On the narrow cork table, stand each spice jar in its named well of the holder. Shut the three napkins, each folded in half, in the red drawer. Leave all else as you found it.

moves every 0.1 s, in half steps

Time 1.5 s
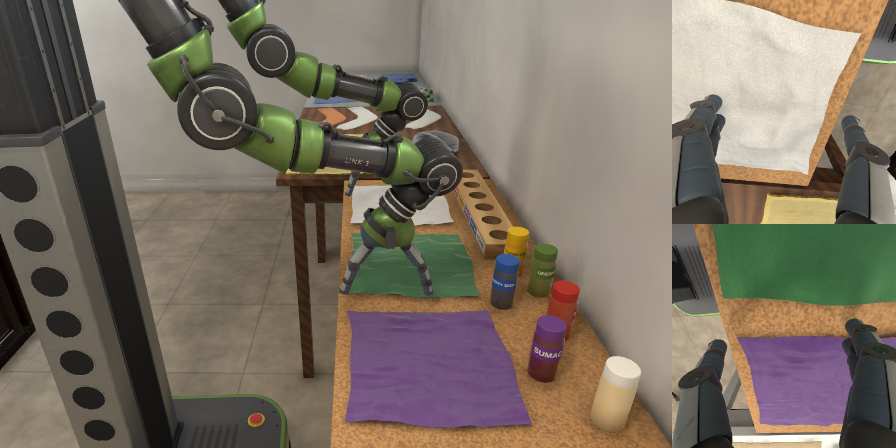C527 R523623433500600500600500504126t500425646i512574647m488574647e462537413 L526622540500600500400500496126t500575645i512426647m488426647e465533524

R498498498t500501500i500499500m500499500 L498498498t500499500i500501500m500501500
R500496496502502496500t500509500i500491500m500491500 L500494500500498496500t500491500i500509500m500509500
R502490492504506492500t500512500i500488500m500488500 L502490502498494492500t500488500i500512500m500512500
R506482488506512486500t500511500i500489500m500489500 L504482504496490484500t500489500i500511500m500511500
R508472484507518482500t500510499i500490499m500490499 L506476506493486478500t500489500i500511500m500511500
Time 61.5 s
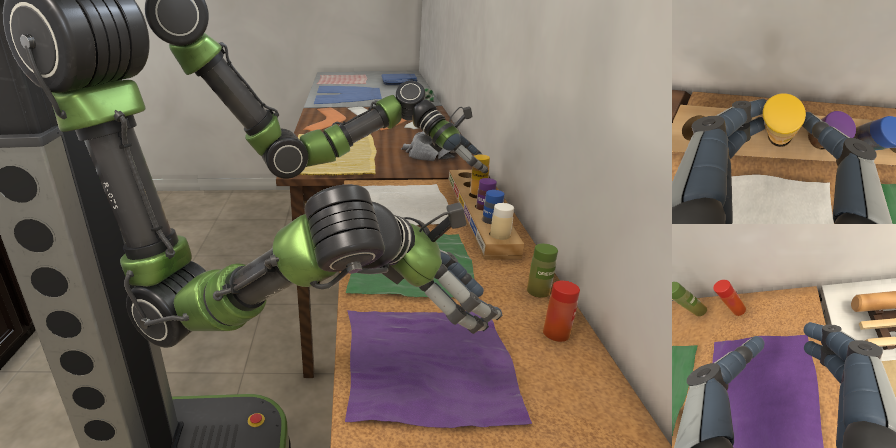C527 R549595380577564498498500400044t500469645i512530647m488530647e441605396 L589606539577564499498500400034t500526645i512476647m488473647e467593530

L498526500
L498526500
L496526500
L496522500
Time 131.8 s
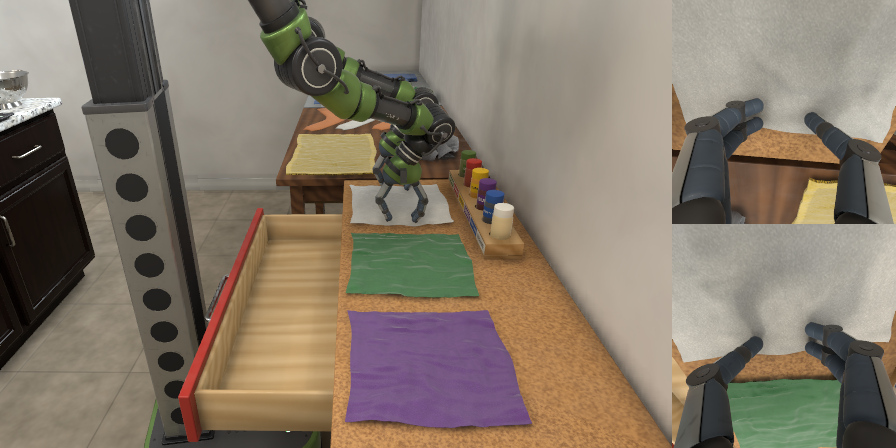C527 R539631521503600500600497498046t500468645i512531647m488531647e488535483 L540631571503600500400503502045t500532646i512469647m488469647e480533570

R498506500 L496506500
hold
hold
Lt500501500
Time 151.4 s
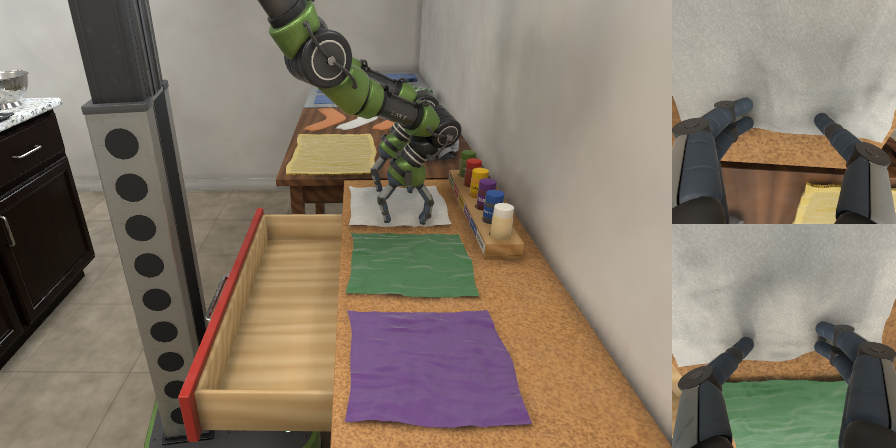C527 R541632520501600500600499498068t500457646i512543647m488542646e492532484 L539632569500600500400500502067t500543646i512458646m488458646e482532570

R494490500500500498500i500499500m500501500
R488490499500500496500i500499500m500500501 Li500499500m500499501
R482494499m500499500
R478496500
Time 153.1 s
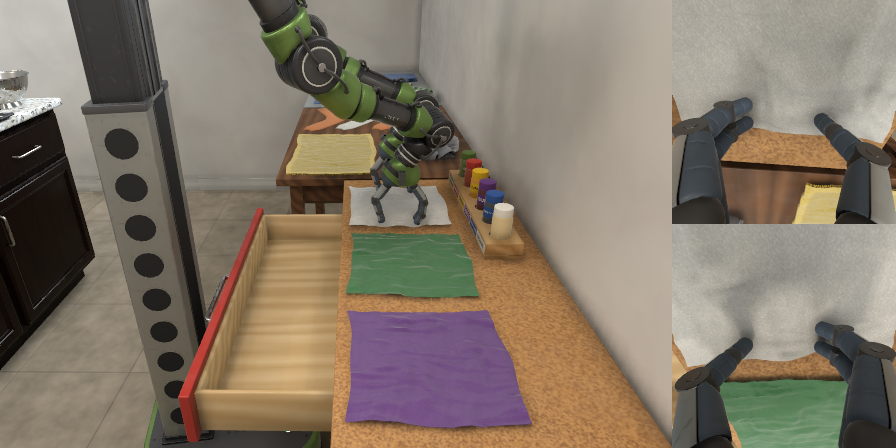C527 R538632520501600500600499498068t500456645i512542647m488541646e489534483 L539632569501600500400501502067t500543645i512458646m488458647e482532569

Rt500509500i500494500m500494500 Lt500491500i500506500m500506500
Rt500518498i500487499m500487499 Lt500483498i500513499m500513499
Rt500525496i500481498m500482498 Lt500476495i500517498m500519498
Rm500484498
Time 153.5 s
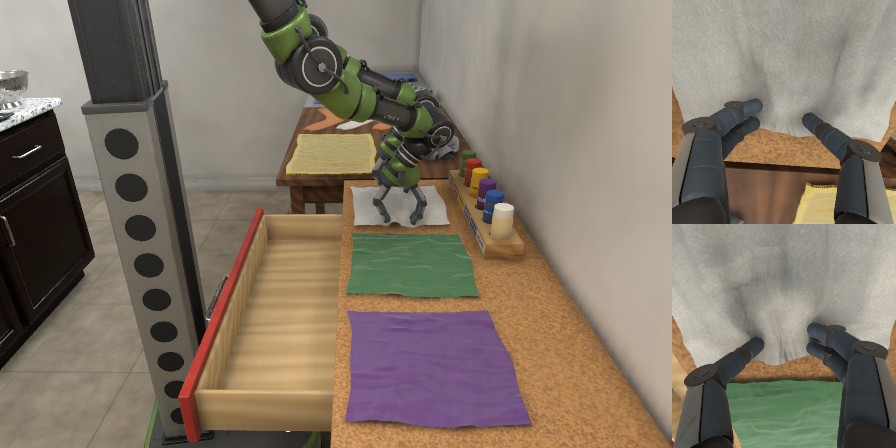C527 R538632520501600500600499498039t500474643i512531646m488530645e489534483 L539632569501600500400501502037t500525643i512472645m488468646e482532569

Rt500512498i500488498m500488498 Lt500490498i500510499m500513498
Rt500503501i500492500m500493500 Lt500498501m500508499
Rt500499502m500497501 Lt500501502m500505500
Rt500497502i500496501m500499501 Lt500502502i500500501
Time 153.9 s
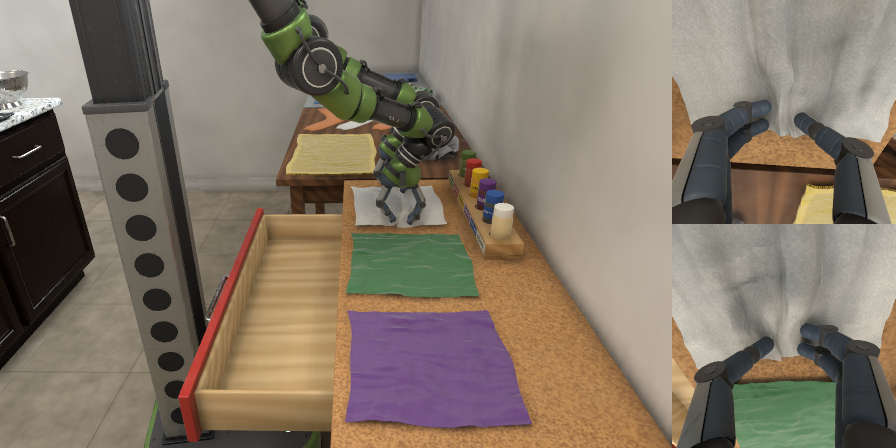C527 R538632520502600500600498498027t500480643i512526646m488522645e488535483 L539632569501600500400501502026t500520643i512478645m488476645e482532569

Rm500500501 Lt500502502m500501501
Rt500498501i500496500 Lt500502501i500499501
Rt500498501i500497500m500501501 Lt500502501i500499501
Rt500495501i500499500m500503500 Lt500505501i500497501m500498501
Rt500490502i500504501m500509501 Lt500510502i500492501m500493501
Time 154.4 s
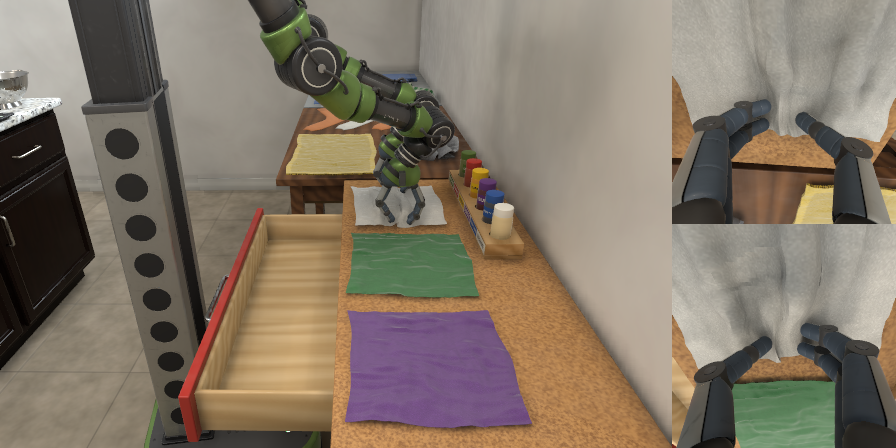C527 R538632520502600500600498498031t500477644i512527646m488524646e488535483 L539632569501600500400501502030t500523644i512476646m488476646e482532570

Rt500486502i500508501m500512501 Lt500514502i500488501m500489501
Rt500486502i500509501m500512501 Lt500514501i500488501m500488501
Rt500486501i500510500m500511500 Lt500514500i500490500m500490500
Rt500487501i500508500m500509500 Lt500512500i500492500m500492500
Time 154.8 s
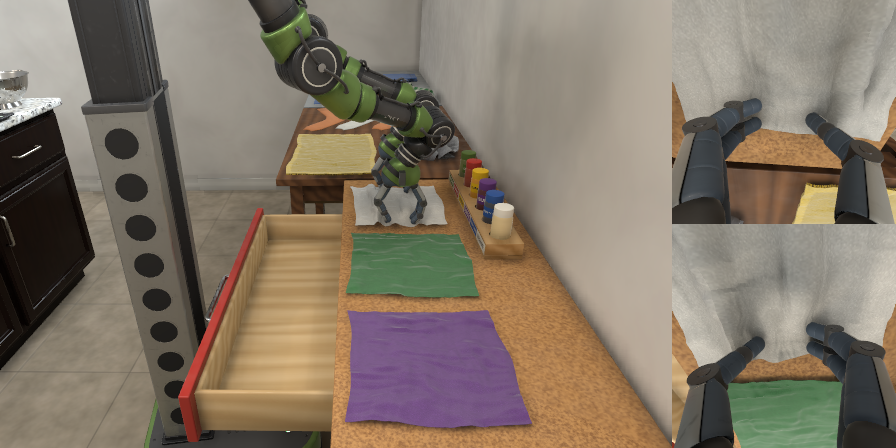C527 R538632520502600500600498498048t500469645i512534647m488534646e488534483 L539632569501600500400501502051t500535645i512467646m488467646e482532570

Rt500487501i500507500m500507500 Lt500509500i500493500m500493500
Rt500489501 Li500494500
Rt500489501 Li500497500m500497500
Ri500499500m500500501 Lt500495500i500504500m500504500
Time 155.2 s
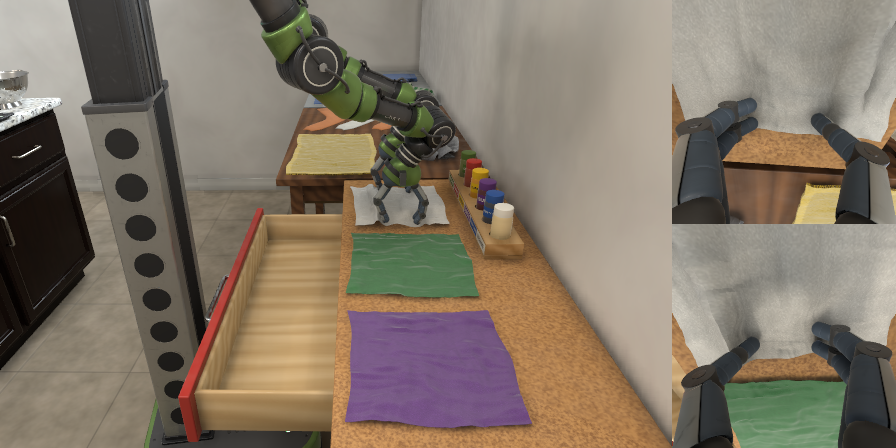C527 R539632520501600500600499498058t500463645i512538647m488539646e489534483 L539632569501600500400501502059t500539645i512463646m488464646e482532570

Rt500500501i500498500m500498500 Lt500488499i500511499m500510499
Rt500509499i500493499m500493499 Lt500480497i500516498m500515498
Rt500515497i500489498m500488498 Li500514498m500514498
Rt500516496i500489498m500488498 Lt500489498i500509499m500509499
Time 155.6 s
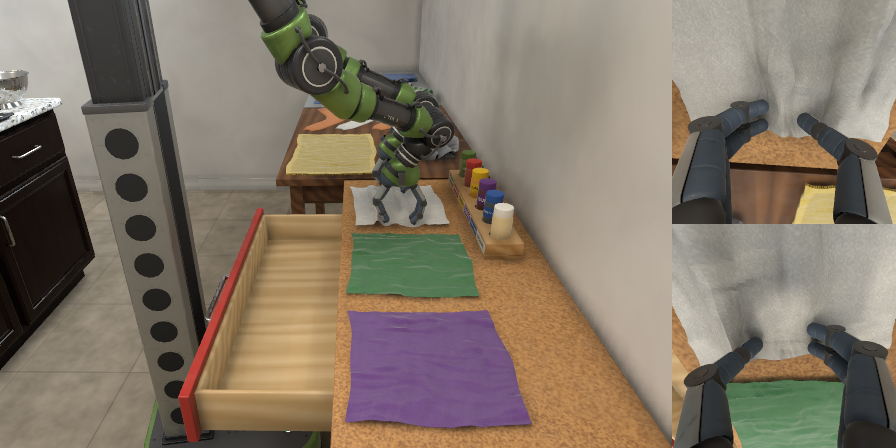C527 R538632520501600500600499498043t500471644i512531645m488532645e489534483 L539632569501600500400501502027t500521642i512477645m488477644e482532570

Rt500511498i500493499m500492499 Lt500509503i500494502m500494502
Rt500504500i500497500m500495500 Lt500516503i500488502m500487502
Rt500499502i500499501m500496501 Li500486502m500486502
Rt500498502i500500501m500497501 Lt500512501i500488501m500488501
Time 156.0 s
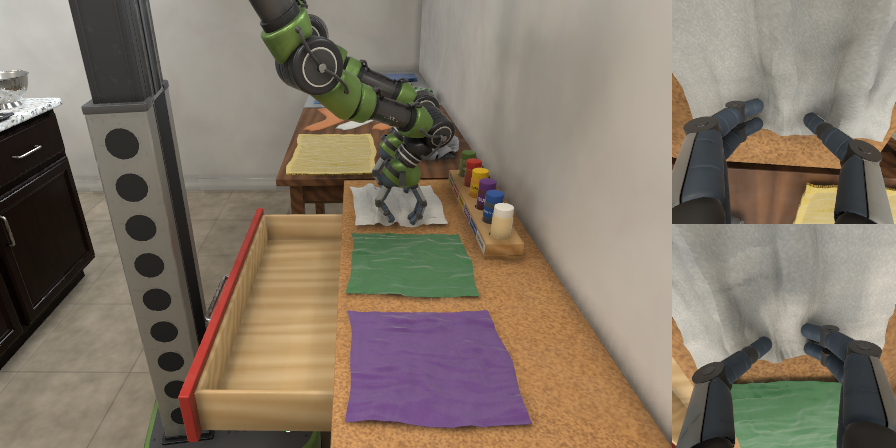C527 R538632520502600500600498498033t500478643i512527645m488529646e488534483 L539632569501600500400501502047t500532645i512468646m488468646e482532570

Rt500498502m500498501 Lt500509501i500490501m500491501
Lt500508501
R498498500500500500500 L498498500i500494500m500495501
Rm500497500 Li500496500
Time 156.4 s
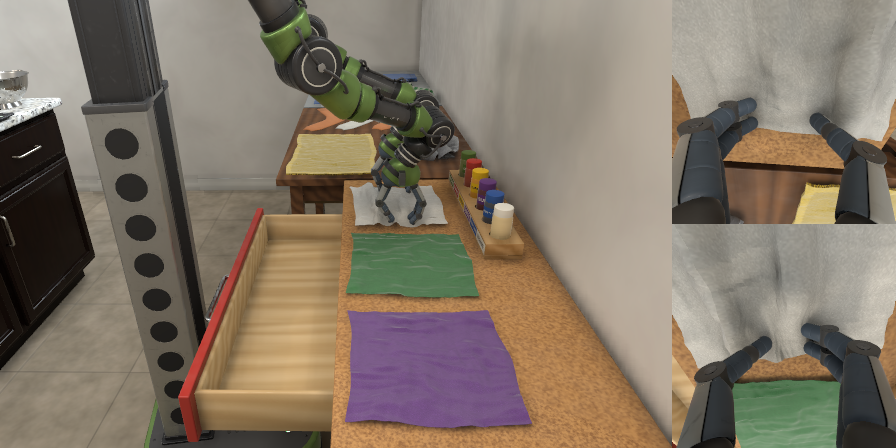C527 R538632520502600500600498498033t500478644i512527646m488529646e488534483 L539632569501600500400501502059t500538646i512461647m488463647e482532570

Rt500498501
R498500500 Li500503500m500498500
Rt500499500i500499500m500498500 Lt500501500i500505500
Lt500499500m500499500
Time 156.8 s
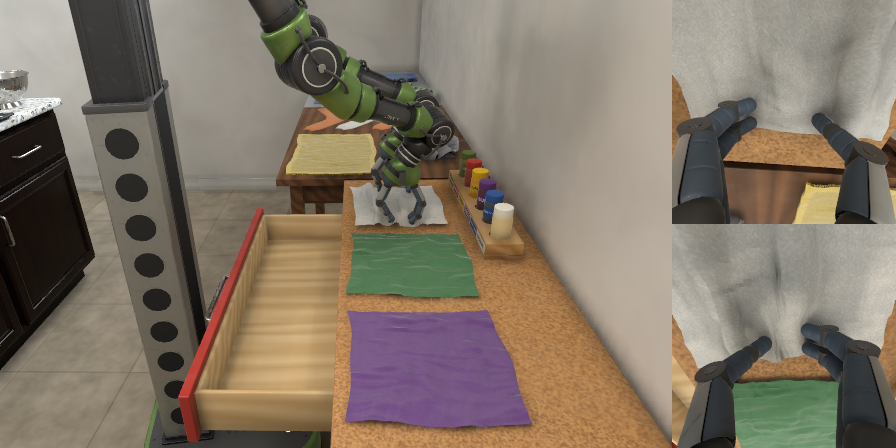C527 R538632520502600500600498498032t500478644i512526646m488527646e488535483 L539632569501600500400501502060t500540646i512463647m488462647e482532570

Rt500498501m500499500 L498498500
R498502498500500502500 L498494500t500498500m500501500
Ri500500501 L496490500t500497500
L492488499500500498500m500502500
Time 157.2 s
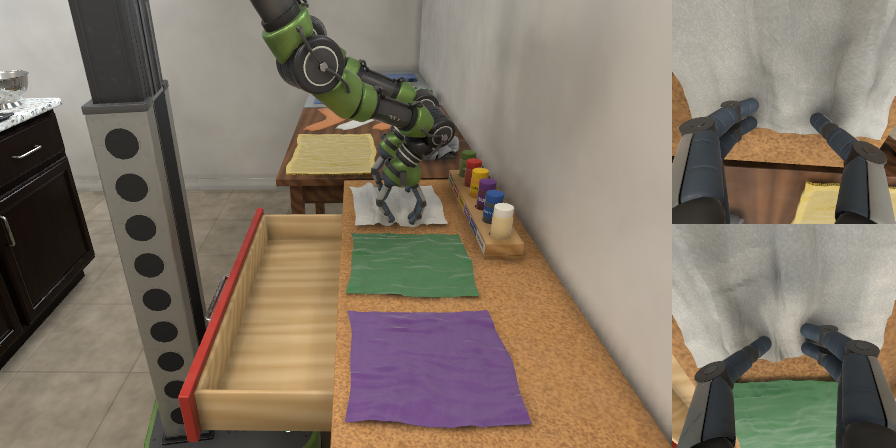C527 R539632520501600500600499498032t500477645i512526646m488526646e489534483 L539631569501600500400501502057t500538646i512465647m488462647e481532570

L488490499m500503500
L486494499t500499500
L488500499
L492506499500500502500
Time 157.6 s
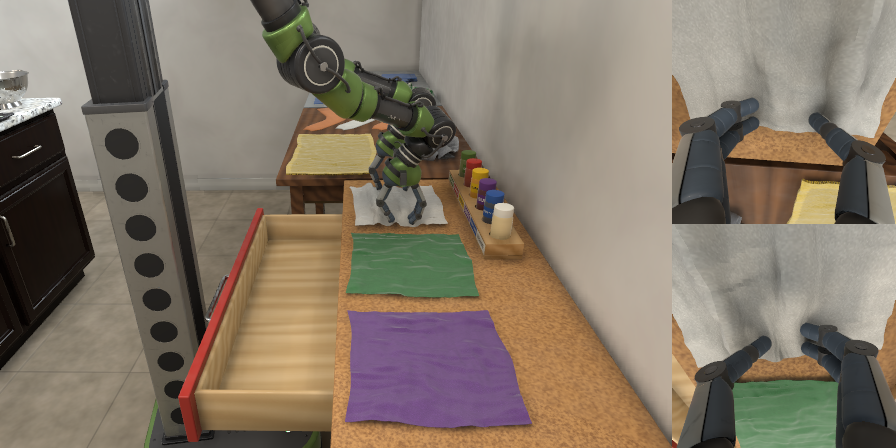C527 R539632520501600500600499498032t500477645i512526647m488526646e489534483 L537630569502600500400502502055t500537646i512465647m488465647e477534570

L496508500
hold
hold
hold
R498498500
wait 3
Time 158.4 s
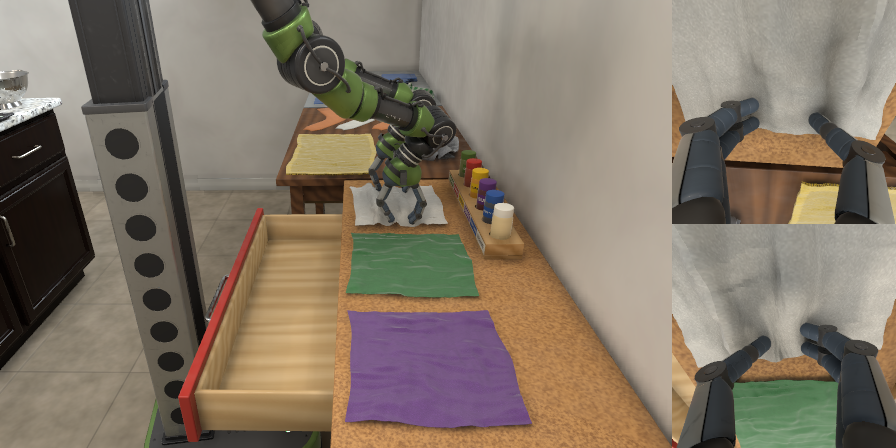C527 R539632520501600500600499498032t500477645i512526647m488526646e489534483 L537631569501600500400501502055t500537646i512465647m488465647e479534570

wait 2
R498500498 L498500500
R498502498 L498502500
hold
L498502500
hold
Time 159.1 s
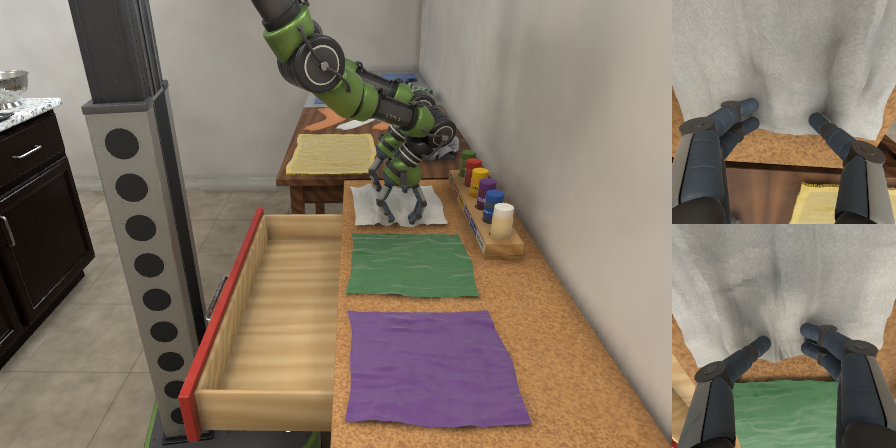C527 R539632520501600500600499498032t500477645i512526647m488526646e490534483 L537632569501600500400501502055t500537646i512465647m488465647e479533570

hold
Lt500499500
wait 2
Rt500503500i500497500m500497500 Lt500495500i500505500m500505500
R498502498500500500500t500505499i500496499m500496500
Lt500495500i500505500
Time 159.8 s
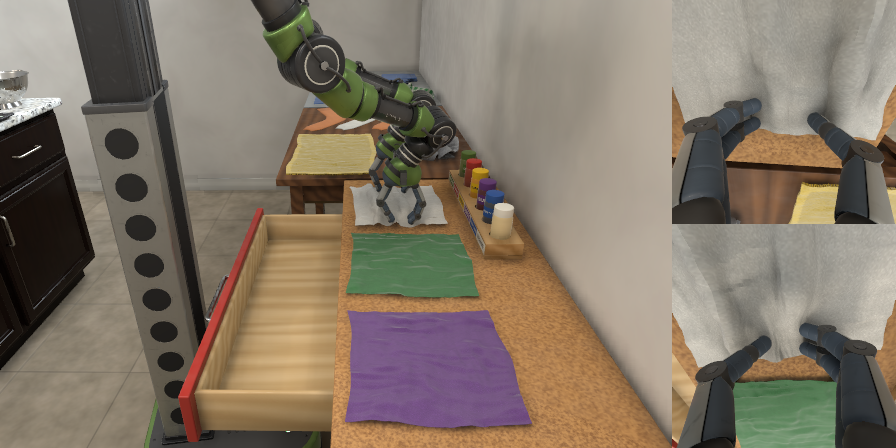C527 R538632520501600500600499498029t500478645i512524646m488524646e490534483 L537632569501600500400501502050t500535646i512468647m488467647e479533570

Rt500505499i500496499m500496500 Lt500495500i500505500m500505500
R498500500t500504499i500497499m500497499 Lt500495500i500505500m500506500
Rt500503499i500497499m500497499 Lt500494500i500506500
R496500500t500503500i500497500m500497500 Lt500494500i500506500m500506500
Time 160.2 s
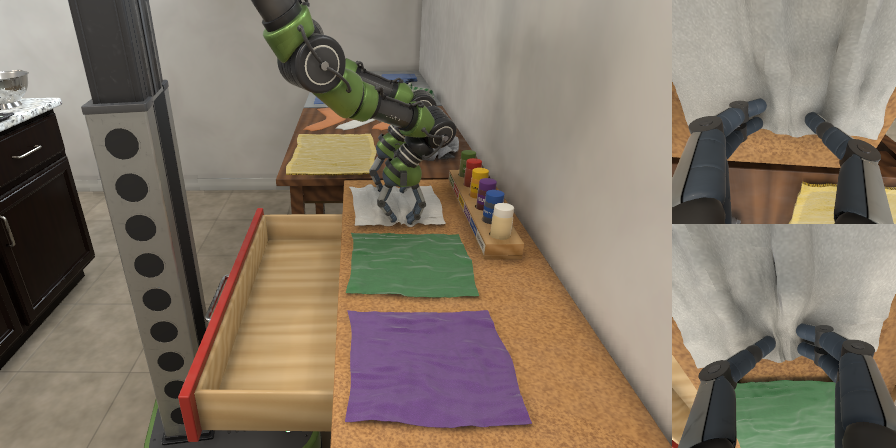C527 R539632520501600500600499498022t500482644i512521645m488522646e490534483 L538632569500600500400500502043t500532646i512474647m488469647e479533570

Rt500502500m500497500 Lt500494500i500506500m500506500
Lt500499500i500506500m500506500
Rt500502500i500497500m500497500 Li500506500m500506500
Rm500497500 Li500506499m500507499
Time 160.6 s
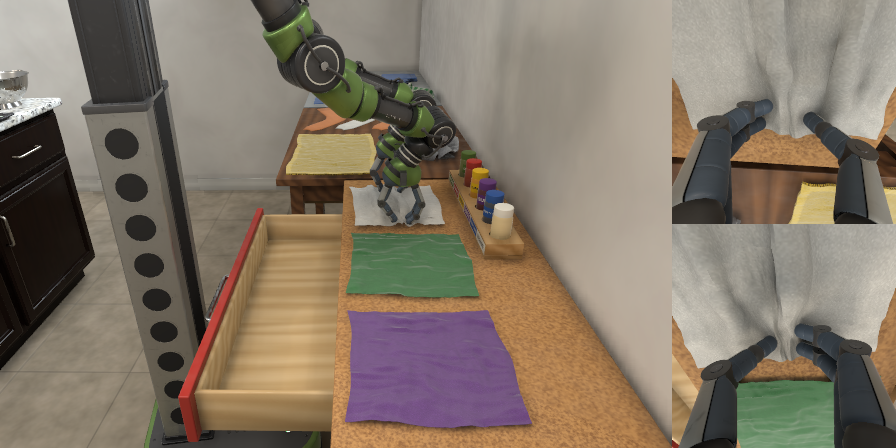C527 R539632520501600500600499498019t500484644i512519646m488520646e490534483 L538632569501600500400501502037t500531646i512480647m488473647e479533570

Rt500502500 Li500506499m500507499
Rt500502499i500497499m500496499 Li500505500m500507499
Rt500502499 Li500504500m500506499
Li500504501m500505500
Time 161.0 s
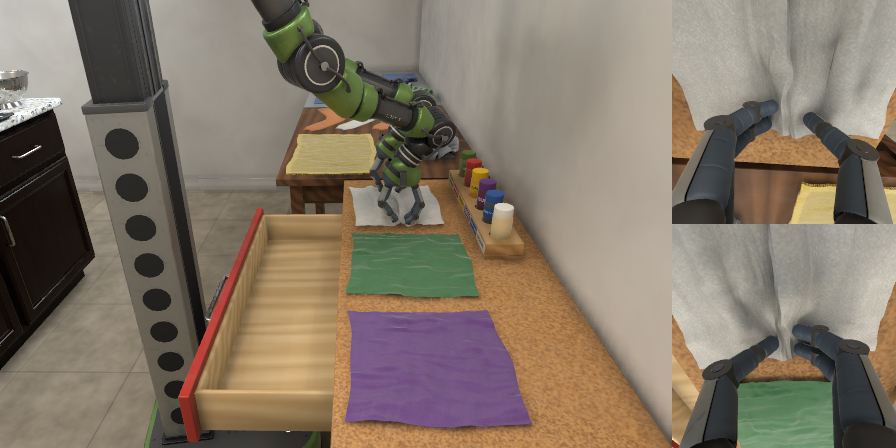C527 R538632520501600500600499498014t500486643i512517645m488517645e490534483 L537632569500600500400500502030t500530646i512486647m488481646e479533570

Rm500498500 Li500505500m500505500
Rt500501500 Li500505500m500504500
Ri500499500 Li500506500m500505500
Li500506500m500505500
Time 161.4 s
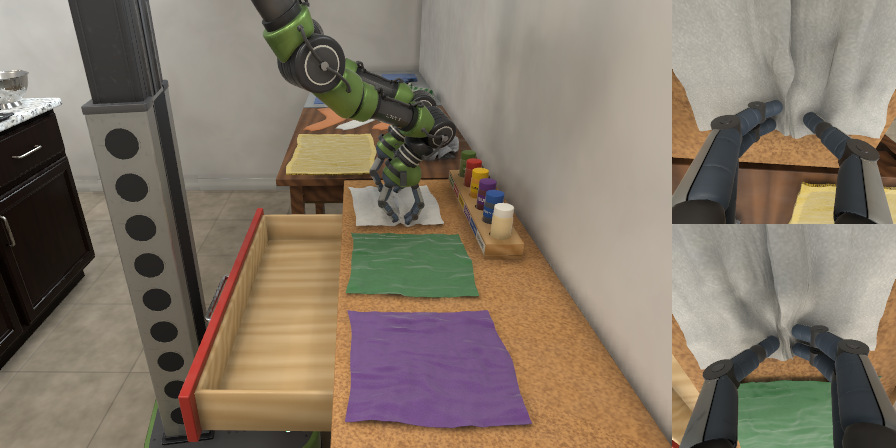C527 R539632520501600500600499498013t500487643i512517645m488516645e490534483 L537632569500600500400500502026t500530646i512490647m488485647e479533570

Rt500501500i500499500 Li500506500m500505500
Li500507499m500505500
Ri500499500m500499500 Li500502499m500505500
Rt500501500 Lm500505500
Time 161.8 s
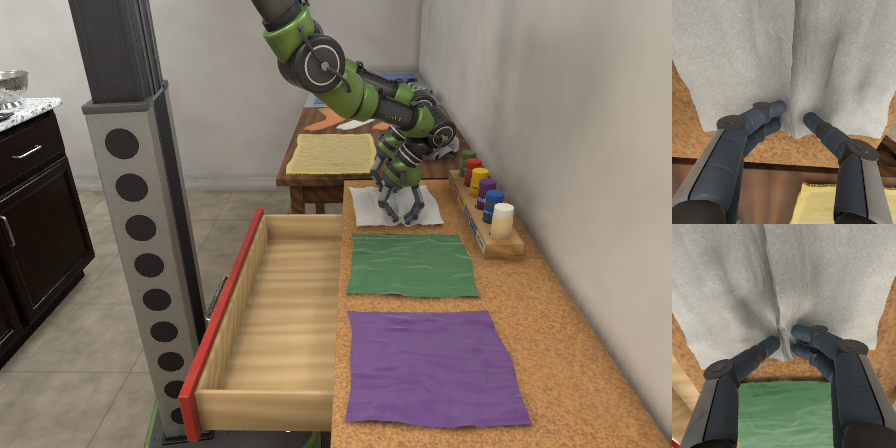C527 R539632520501600500600499498012t500487643i512516645m488516646e490534483 L537632569500600500400500502020t500530646i512494647m488491647e479533570

Ri500499500 Lm500505500
Rm500499500 Lm500505500
Rt500501500i500498500 Lt500501500m500505500
Rm500499500 Lm500506500
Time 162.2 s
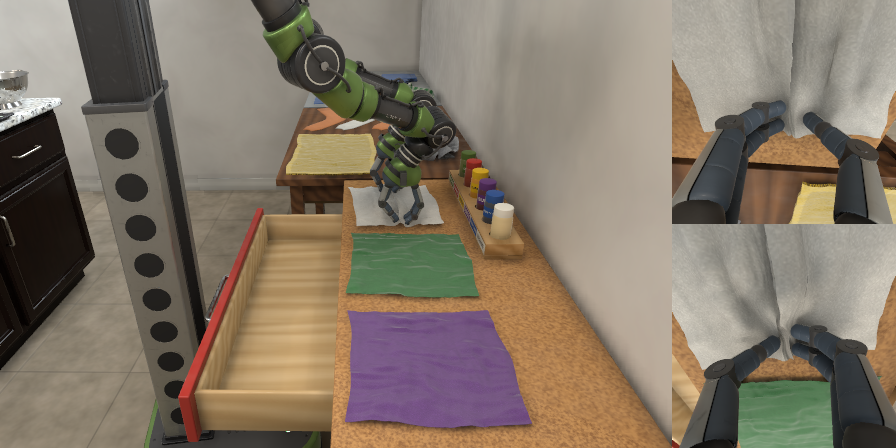C527 R539632520501600500600499498011t500487644i512516645m488516646e490534483 L538632569501600500400501502019t500530646i512494647m488494647e479533570

Lt500498499m500501499
Rt500502500m500499500 Lt500494499i500503499m500503498
Rm500499500 Lt500493498i500504498m500504497
hold
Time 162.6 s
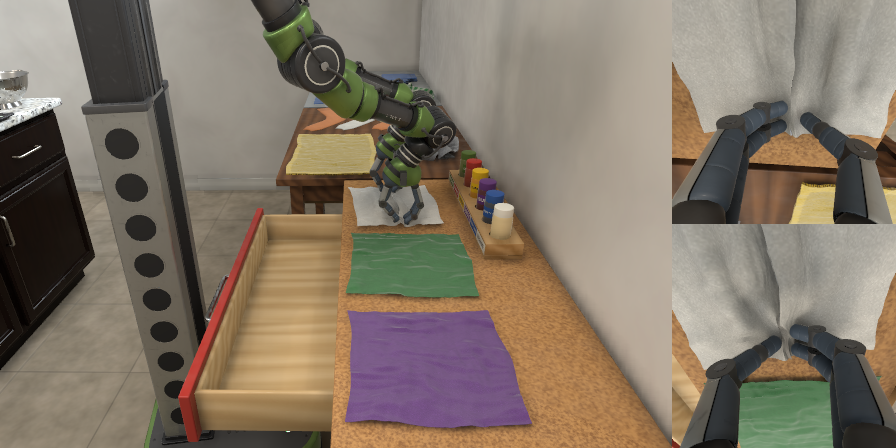C527 R539632520501600500600499498009t500489643i512515645m488515645e489534483 L537632569500600500400500502012t500526645i512496645m488498645e479533570

Ri500498500m500499500 Lt500496499i500503499m500503499
Rt500501500m500499500
Lt500498500
Rt500501500m500498500 Li500501500m500501500
Rt500501500 Li500501500m500501500
Ri500499500 Li500502500m500502500
Rt500501500i500498500 Lt500499500
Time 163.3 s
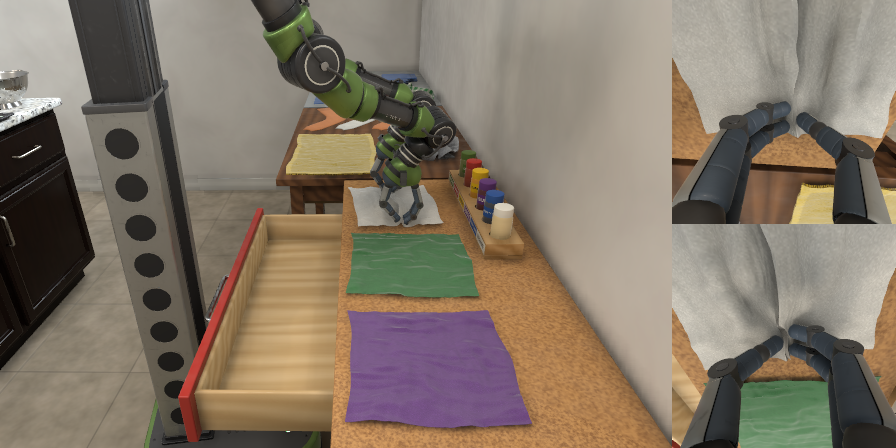C527 R539632520501600500600499498005t500491643i512513646m488512645e490534483 L537632569501600500400501502005t500522644i512499645m488501645e479533570

hold
Rm500499500 Lt500498500m500501500
Rt500501500 Li500501500m500501500
hold
Ri500498499 Li500502500m500501500
Lt500498500m500502500
Rm500499500
Li500502499
Ri500499500 Lt500498500
Li500503500
Li500502500
Rt500501500
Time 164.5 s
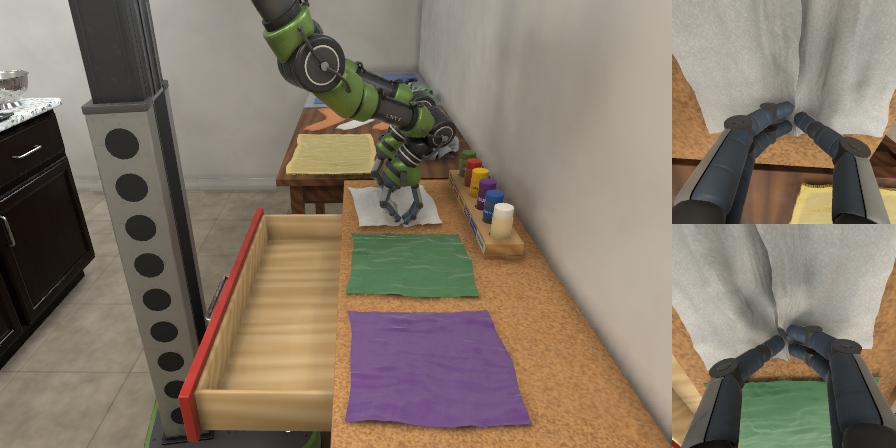C527 R539632520501600500600499498002t500492643i512511645m488512646e490534483 L537632569501600500400501502000t500520644i512502646m488503645e479533570

Rt500502500i500498500m500498499 Lt500496499i500503499m500502499
Rt500505498i500495498m500495498 Lt500493498i500506497m500505498
Rt500506498m500494498 Lt500492498
Ri500495498 Lt500493498i500506497
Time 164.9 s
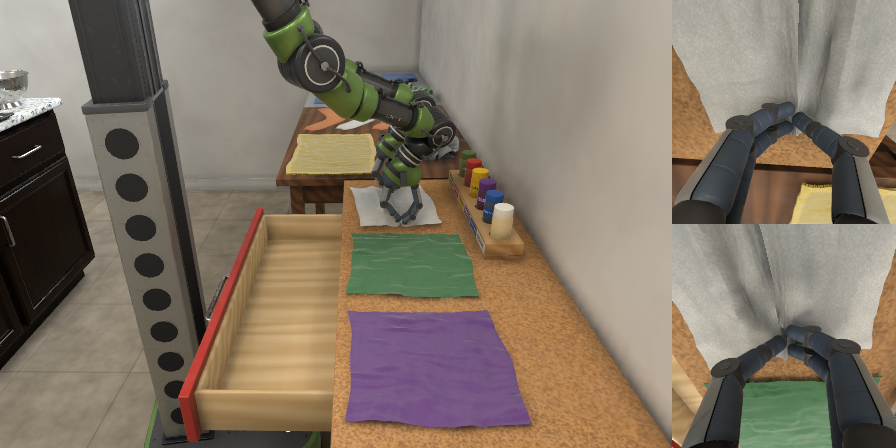C527 R539632520501600500600499498000t500494643i512510645m488510645e490534483 L537632569501600500400501502000t500518644i512503645m488504645e479533570

hold
Rm500496499
hold
Ri500495499
Rt500506498
R498498498i500494498m500496498 L498498500
R498494498500500498500m500495498 L496494500500500498500
R498490498500500496500 L496490500500500496500
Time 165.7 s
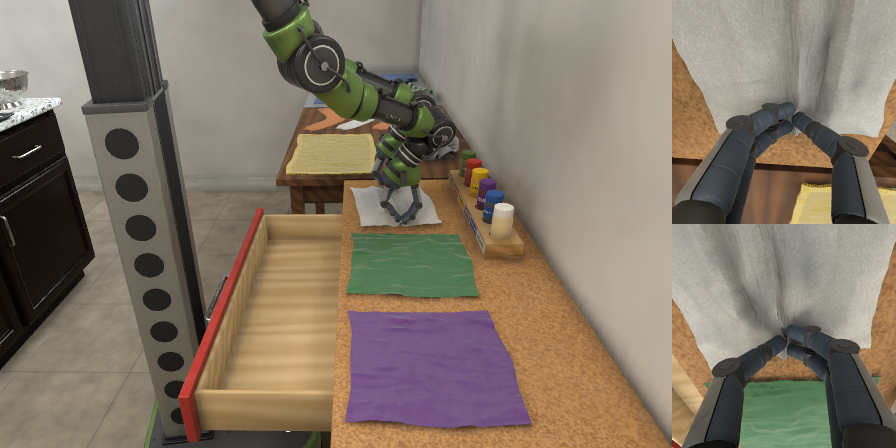C527 R539632520501600500600499498000t500494644i512510645m488509645e489534483 L537632569501600500400501502000t500517644i512504645m488504645e479534570

R496486498501500492500 L496484498501500492500t500494498
R496482498501500492500t500506497 L496480498501500490500t500494498
R496478498501500490500 L498478500499500490500
R496476500499500488500 L496476500499500488500
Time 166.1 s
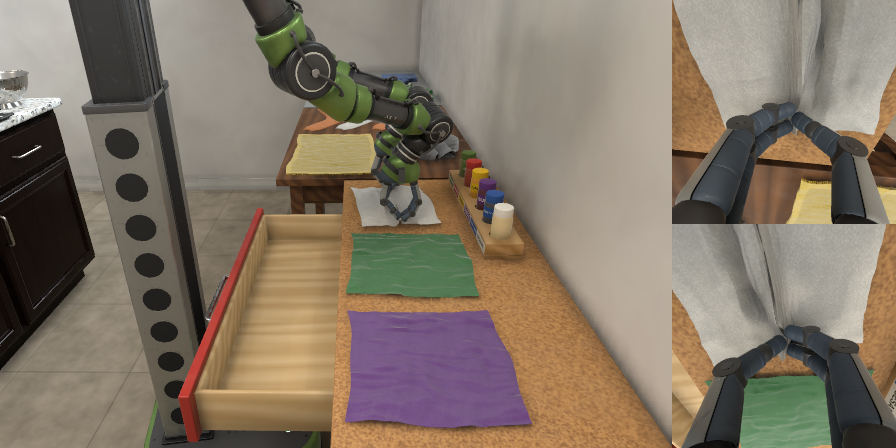C527 R539630520505600500600495498000t500494643i512509645m488509645e485537481 L537629569505600500400505502000t500517644i512504645m488504645e473537570

R494474500499500488500 L498476500499500488500m500504497
R492476499499500486500 L498476500501500488500
R492476499501500488500 L500476500501500488500
R492478499501500488500 L500478500501500488500
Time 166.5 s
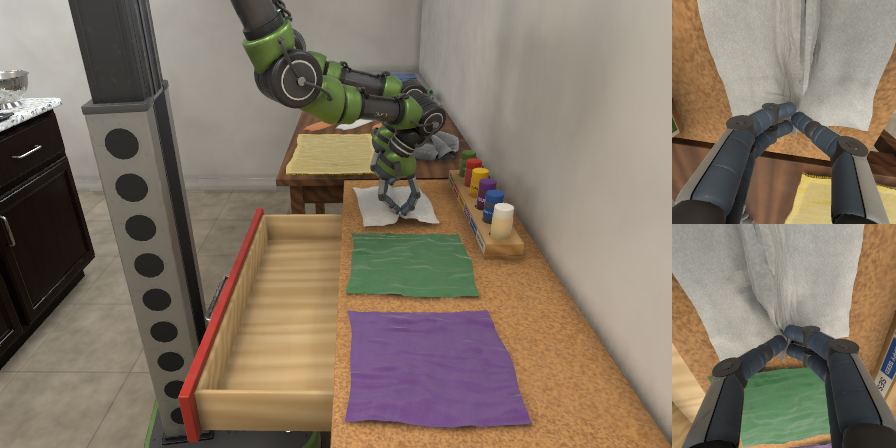C527 R538626520512599500599488498000t500494643i512509645m488509645e478540478 L537626569512599500401512502000t500517644i512504645m488504645e467539570

R490480499499500488500 L498480500499500488500
R492484497 L498484500499500490500
L498490500
R496494500
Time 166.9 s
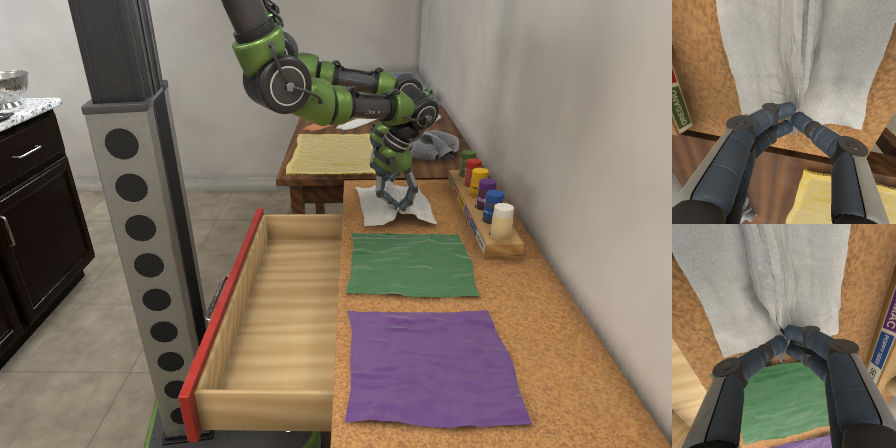C527 R537623520517599500599483498000t500495643i512509645m488509645e474541476 L538623569517599499401517502000t500517644i512504645m488504645e462541570

hold
hold
hold
hold
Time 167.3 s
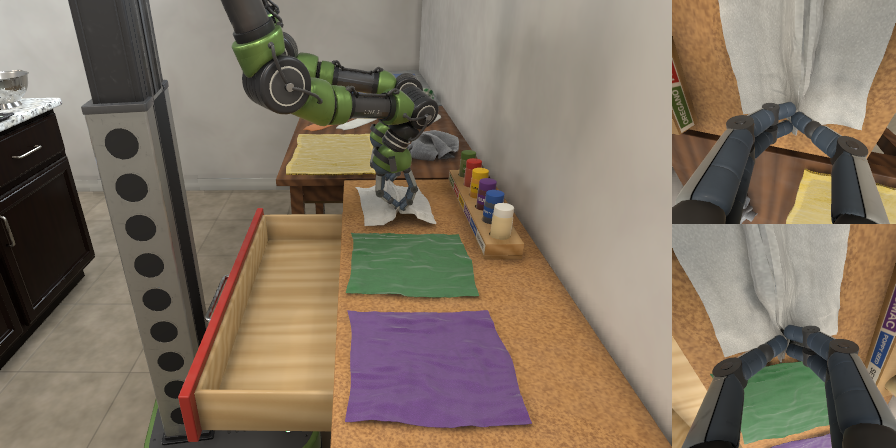C527 R537623520517599499599483498000t500495643i512509645m488509645e474541476 L538623569517598499402517502000t500517644i512504645m488504645e462541570

hold
L496498500
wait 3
R498492498500500496500 L498490500500500496500
R496484500501500492500 L498482500501500492500
R492474499501500486500 L498472500501500488500
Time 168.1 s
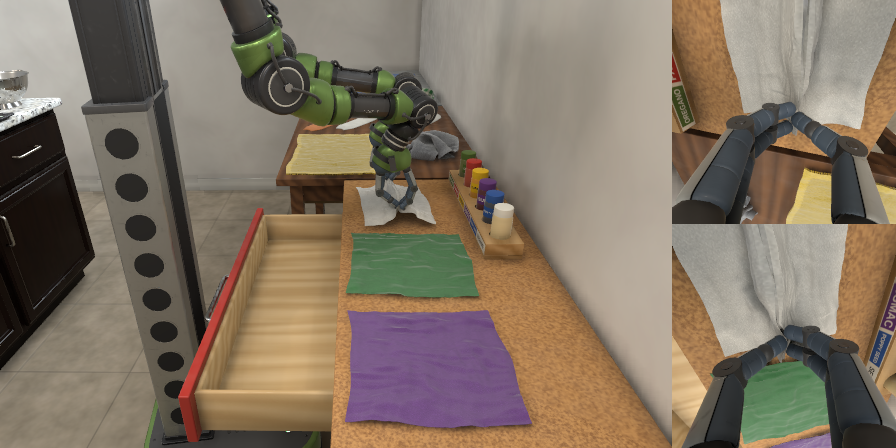C527 R537622520518598500598482498000t500495643i512509645m488509645e473542476 L538622569519598499402519502000t500517644i512504645m488504645e461542570

R490468499499500484500 L498464500501500484500
R488462499499500482500 L498456500499500482500
R488456499500500480500 L498452500500500480500
R484450499500500478500 L496446500500500478500
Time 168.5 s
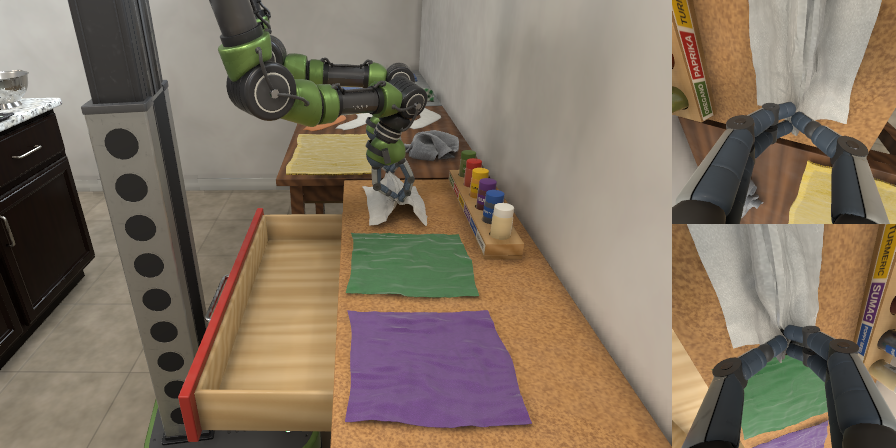C527 R536617520527596500596473498000t500495643i512509645m488509645e466544473 L538616569528596499404528502000t500517644i512504645m488504645e454543570

R482444499500500476500 L496440498500500476500
R480438496500500474500 L490434497500500474500
R478436494500500472500 L484432495500500472500
R471440488500500474500 L471438490500500476500
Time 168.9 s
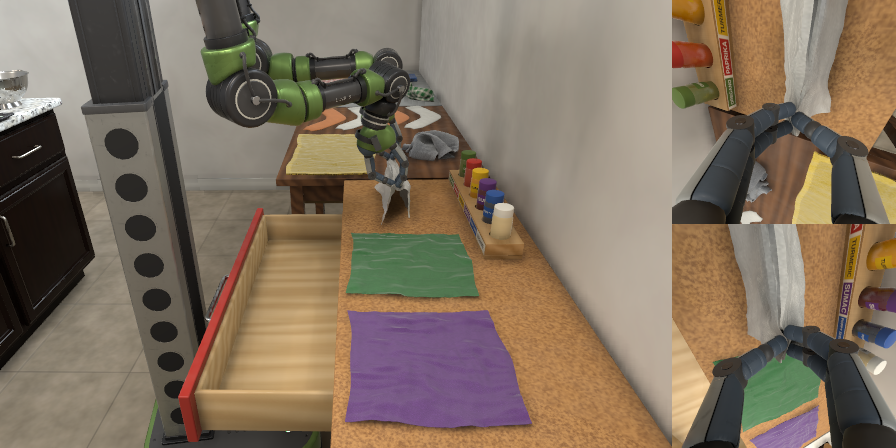C527 R533606520542591500591458498000t500495643i512509645m488509645e456546466 L537605569542591499409542501000t500517644i512504645m488504645e441546570

R459450481500500480500 L459448483500502480500
R448466472 L448464474
R443480463 L441478465
R439490459 L437490461500500498500
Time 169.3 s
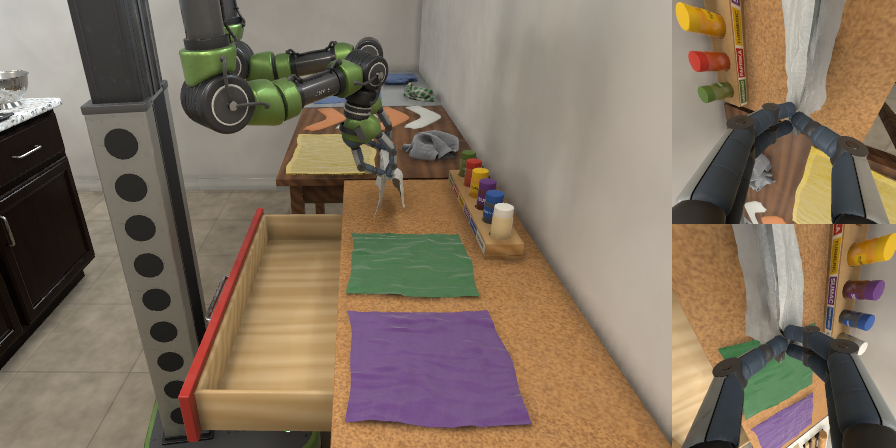C527 R527601516548588500588452499000t500495643i512509645m488509645e449546461 L530599565548588499412548502000t500517644i512504645m488504645e433546570

R437494457 L435494459
R435496457 L435496457
R435498457 L435496457
R435498457 L435498459
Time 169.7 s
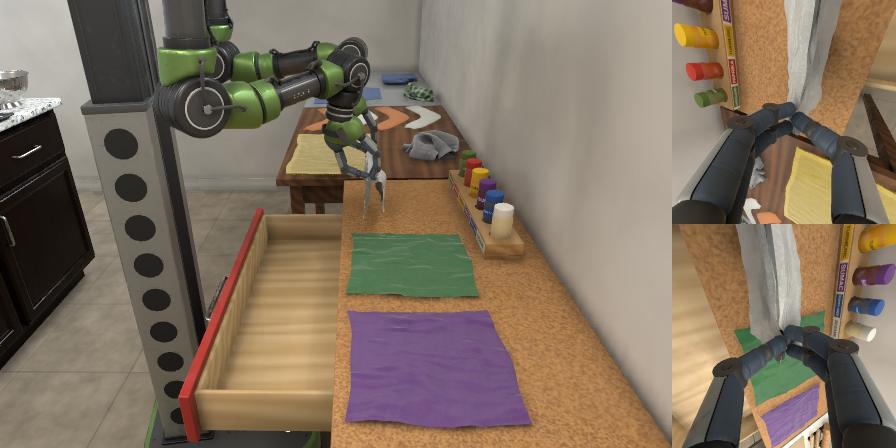C527 R517600509548588500588452498000t500495643i512509645m488509645e440545453 L520598559548587499413548502000t500517644i512504645m488504645e424546571

R435498459 L435498459
R435498459 L435500461
R433500461 L433500461
R433502461 L433502463
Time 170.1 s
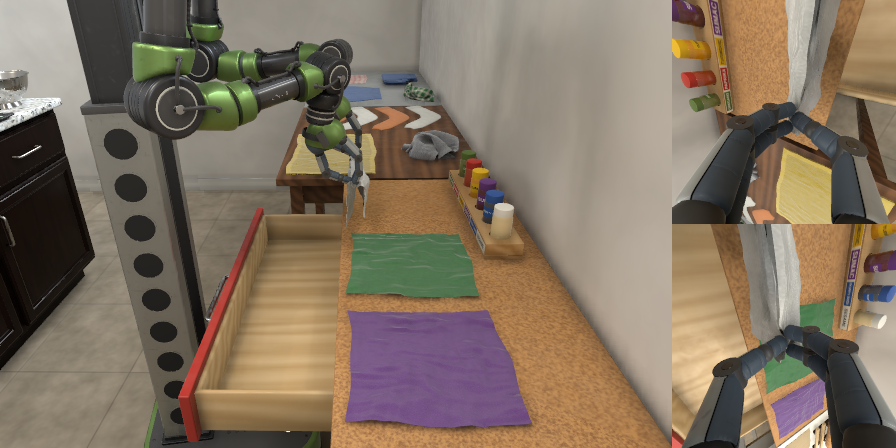C527 R507600503548588500588452499000t500495643i512509645m488509645e431543445 L510598552549587499413549502000t500517644i512504645m488504645e415544575

R433506463 L433506463500500502500
R435508463500500504500 L435508463500500504500
R435512463 L435512463500500506500
R435514463499500508500 L435516465500500506500
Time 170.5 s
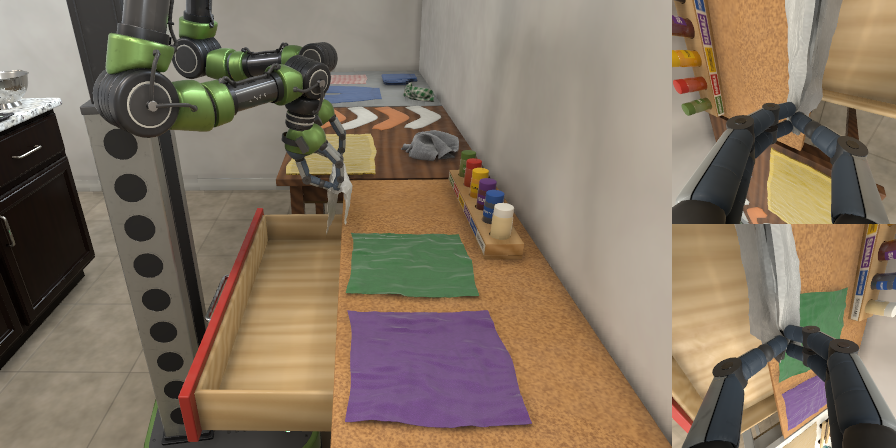C527 R496601497547588499588453498000t500495643i512509645m488509645e424539437 L500600546547588500412547502000t500517644i512504645m488504645e410543580

R434518467499500508500 L434518467499500508500
R434520471501500508500 L432522473499500508500
R434522477501500510500 L432522477499500510500
R431524482501500510500 L431526484499502510500
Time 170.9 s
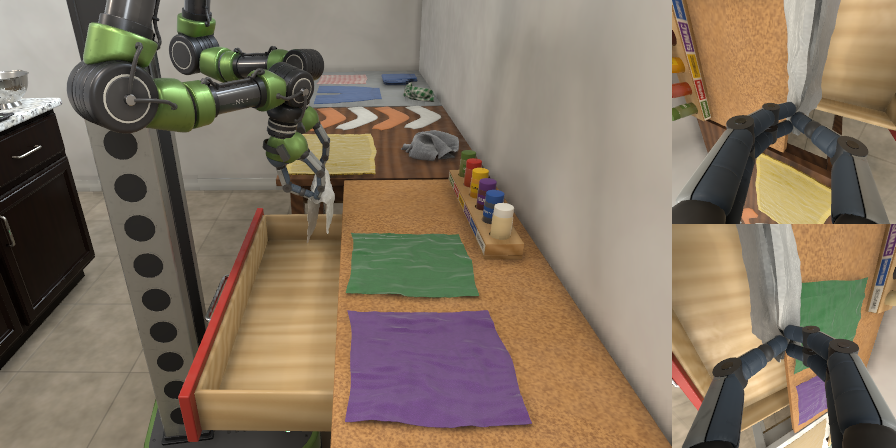C527 R486604492544590500590456498000t500495643i512509645m488509645e420536429 L489603541544590500410544502000t500517644i512504645m488504645e407541585

R433526489499500512500 L433528491499502512500
R434528493499500512500 L436530495499500514500
R438530497499500514500 L440532497499500514500
R444532498501500514500 L444532498499500514500
